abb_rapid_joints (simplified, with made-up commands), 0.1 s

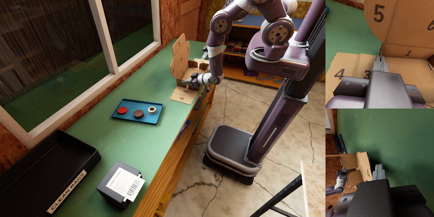R joints 25 80 5 84 -109 -54 91, 469 -193 21, 19 76 -62, 6 -64 -76, 0. L joints 10 38 84 72 -14 -75 4, 441 204 54, 88 -8 -47, -3 -99 11, 2. Torso joints 813. Base. Camera 88 1014 648, 40 -61 -68, -86 -52 -4
T_ROB_R: MoveAbsJ [25.2,80.4,4.9,83.6,-109.1,-54.2,90.7], v10, fine, tool0;
T_ROB_R: g_MoveTo 0.0;
T_ROB_L: MoveAbsJ [10.2,37.7,83.5,72.0,-14.0,-75.0,3.9], v10, fine, tool0;
T_ROB_L: g_MoveTo 1.7;
Set_torso [812.8];
Set_base [0.0,0.0,0.0];

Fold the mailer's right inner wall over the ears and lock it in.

T_ROB_R: MoveAbsJ [22.8,76.5,7.5,88.5,-101.1,-52.8,84.8], v200, fine, tool0;
T_ROB_L: MoveAbsJ [10.0,38.4,83.4,71.3,-13.8,-75.0,4.3], v30, fine, tool0;
T_ROB_L: g_MoveTo 0.0;
Set_base [0.0,-0.1,0.0];
